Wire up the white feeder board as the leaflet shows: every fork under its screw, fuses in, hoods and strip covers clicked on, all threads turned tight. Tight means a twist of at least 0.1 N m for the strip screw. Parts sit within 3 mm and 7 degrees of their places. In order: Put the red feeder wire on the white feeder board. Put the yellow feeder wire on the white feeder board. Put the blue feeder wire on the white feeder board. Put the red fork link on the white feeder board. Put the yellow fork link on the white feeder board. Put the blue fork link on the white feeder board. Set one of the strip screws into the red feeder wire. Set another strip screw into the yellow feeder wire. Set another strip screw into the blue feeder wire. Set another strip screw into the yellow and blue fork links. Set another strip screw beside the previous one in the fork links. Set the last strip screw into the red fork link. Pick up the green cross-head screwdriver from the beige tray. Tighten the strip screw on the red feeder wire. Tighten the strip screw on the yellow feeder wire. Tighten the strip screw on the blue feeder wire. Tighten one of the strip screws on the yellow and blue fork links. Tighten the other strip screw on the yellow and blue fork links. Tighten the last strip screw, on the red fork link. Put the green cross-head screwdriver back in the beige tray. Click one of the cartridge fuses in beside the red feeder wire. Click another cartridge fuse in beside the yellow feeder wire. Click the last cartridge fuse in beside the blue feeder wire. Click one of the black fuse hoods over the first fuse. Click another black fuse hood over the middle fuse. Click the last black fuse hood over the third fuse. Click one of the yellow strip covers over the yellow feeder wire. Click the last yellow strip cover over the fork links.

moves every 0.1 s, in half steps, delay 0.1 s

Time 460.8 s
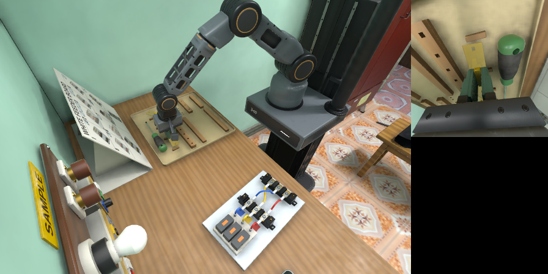C546 R468664411497599510414502450011e529557428

R546448449498498499500
R559456432497496498500
R568466424497494498500
R571476420497494498500
R572482419497494498500
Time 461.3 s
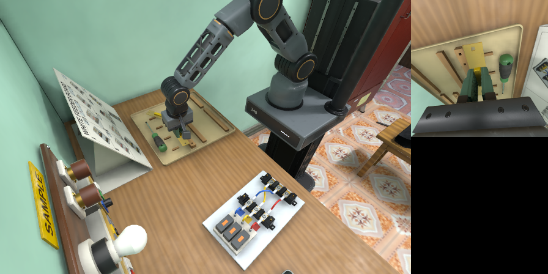C546 R481651397497600509415502448011e541548424

R573486417497494498500
R575490418497494498500
R575492418497494498500
R574494416496492499500
R573498417496492499500
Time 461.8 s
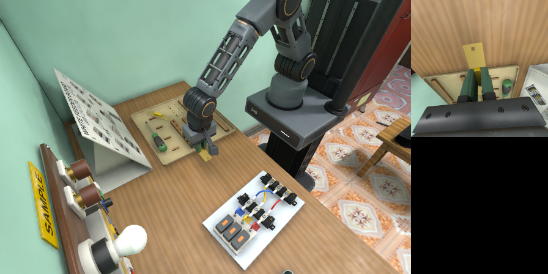C546 R500647376498600506418502443011e551544417

R573500417497494498500
R573502417497494498500
R573504417497494498500
R573508420495494496500
R572510419494494498500
